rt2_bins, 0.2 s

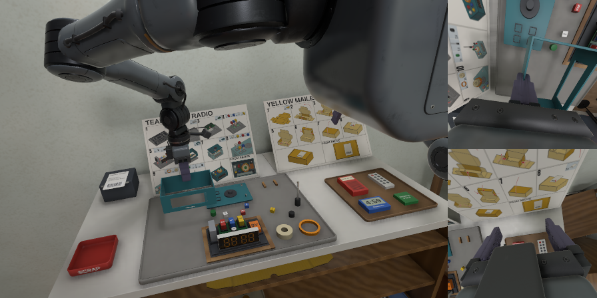R 537 -260 214, 42 0 -91, 0 -100 0, 94. L 478 350 127, 0 0 -100, -100 0 0, 2. Base. Camera -278 320 557, 90 -12 -42, -18 -98 -10

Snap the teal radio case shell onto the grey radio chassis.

0 128 128 128 128 128 128 0 101 106 135 128 128 128 255 128 128 128
